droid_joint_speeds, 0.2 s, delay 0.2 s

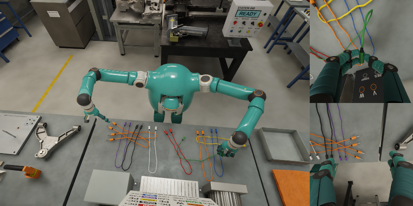R joints 7 102 20 100 -75 104 -74, 343 -502 1083, -1 0 -100, 0 -100 0, 126, tips 0 -75 146, 12 74 147, -12 74 147. L joints 98 84 -88 101 -77 77 99, 471 351 981, 4 -3 -100, 44 90 -1, 8, tips 0 13 145, 12 -12 146, -12 -11 146. Torso joints 473. Base. Camera 825 -68 1972, -60 -5 -80, -8 100 0

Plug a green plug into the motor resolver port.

[0.00, -0.01, 0.01, 0.00, 0.00, 0.01, 0.00, 0.00, 0.000, 0.000, 0.000, 0.000, 0.000, 0.000, 0.000, 0.000, 0.000, -0.23, -0.69, 0.00, -1.10, 0.03, -0.13, -0.09, 1.00, 0.000, 0.000, 0.000, 0.000, 0.000, 0.000, 0.000, 0.000, 0.000, 0.000, 0.000, 0.000, 0.00]
